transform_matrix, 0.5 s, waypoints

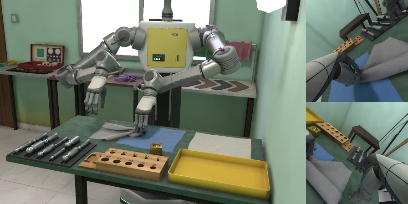R 479 -328 891, 0 0 -100, 95 -31 0, 71, tips 12 7 134, 25 94 135, 6 95 135, -11 96 132. L 534 -131 817, 0 0 -100, -95 31 0, 0, tips 20 -56 130, 25 -69 134, 5 -61 133, -11 -63 132. Base. Camera 1780 -116 1303, -96 3 -28, 2 100 2
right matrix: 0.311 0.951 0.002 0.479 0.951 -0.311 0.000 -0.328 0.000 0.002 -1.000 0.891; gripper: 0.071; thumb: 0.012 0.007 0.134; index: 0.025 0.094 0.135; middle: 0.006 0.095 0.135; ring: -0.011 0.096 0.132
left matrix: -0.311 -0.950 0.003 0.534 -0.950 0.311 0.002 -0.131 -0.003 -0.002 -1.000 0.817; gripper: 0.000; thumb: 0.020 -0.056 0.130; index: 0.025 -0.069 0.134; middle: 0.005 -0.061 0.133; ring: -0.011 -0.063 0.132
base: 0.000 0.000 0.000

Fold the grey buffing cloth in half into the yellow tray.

right matrix: 0.310 0.950 -0.029 0.472 0.951 -0.310 0.010 -0.311 0.001 -0.030 -1.000 0.863; gripper: 0.048; thumb: 0.013 0.019 0.134; index: 0.025 0.082 0.135; middle: 0.006 0.083 0.135; ring: -0.011 0.083 0.132
left matrix: -0.311 -0.950 0.002 0.534 -0.950 0.311 0.002 -0.131 -0.003 -0.001 -1.000 0.817; thumb: 0.023 -0.082 0.113; index: 0.022 -0.048 0.126; middle: 0.006 -0.054 0.129
